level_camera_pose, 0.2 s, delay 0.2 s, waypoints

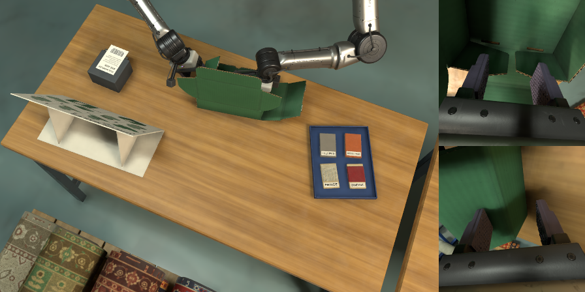R -102 1352 857, 42 90 -10, -88 43 20, 62. L 142 1365 795, 0 100 -1, 24 1 97, 59. Base. Camera 1449, -1 92 39, 100 1 0
R474838464542590490412543520062 L535841449500600499524501597059 B500500500

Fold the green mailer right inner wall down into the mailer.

R482842463522597495405523522050 L535843449500600500524500597060
